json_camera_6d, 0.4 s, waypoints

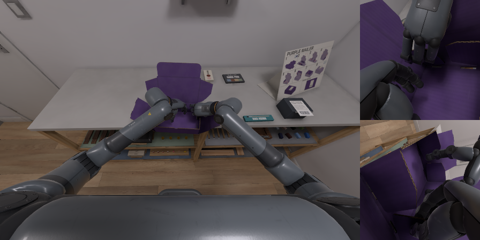R 107 -44 697, -1 -3 100, -100 -3 -1, 0, tips 20 41 123, 24 55 120, 6 54 116, -15 75 121. L -12 -24 675, -1 57 82, -71 57 -41, 74, tips 17 -3 124, 28 -92 125, 6 -96 125, -17 -97 121. Base. Head 0 55. Camera 1406, 0 -57 -82
{"right": {"position": [0.107, -0.044, 0.697], "rotation": [-0.030, 0.999, 0.032, -1.000, -0.030, -0.009], "gripper": 0.000, "thumb": [0.020, 0.041, 0.123], "index": [0.024, 0.055, 0.120], "middle": [0.006, 0.054, 0.116], "ring": [-0.015, 0.075, 0.121]}, "left": {"position": [-0.012, -0.024, 0.675], "rotation": [0.706, 0.584, -0.401, -0.708, 0.574, -0.411], "gripper": 0.074, "thumb": [0.017, -0.003, 0.124], "index": [0.028, -0.092, 0.125], "middle": [0.006, -0.096, 0.125], "ring": [-0.017, -0.097, 0.121]}, "base": [0.000, 0.000, 0.000], "head": [-0.002, 0.959]}

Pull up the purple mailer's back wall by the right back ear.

{"right": {"position": [0.107, -0.035, 0.701], "rotation": [-0.032, 0.999, 0.016, -0.999, -0.032, -0.009], "gripper": 0.000, "thumb": [0.027, 0.072, 0.106], "index": [0.023, 0.041, 0.113], "middle": [0.006, 0.043, 0.111], "ring": [-0.015, 0.075, 0.121]}, "left": {"position": [-0.068, -0.067, 0.623], "rotation": [0.591, 0.661, -0.463, -0.803, 0.536, -0.260], "gripper": 0.045, "thumb": [0.017, -0.017, 0.123], "index": [0.026, -0.077, 0.125], "middle": [0.006, -0.078, 0.125], "ring": [-0.015, -0.078, 0.121]}, "base": [0.000, 0.000, 0.000], "head": [-0.001, 0.959]}
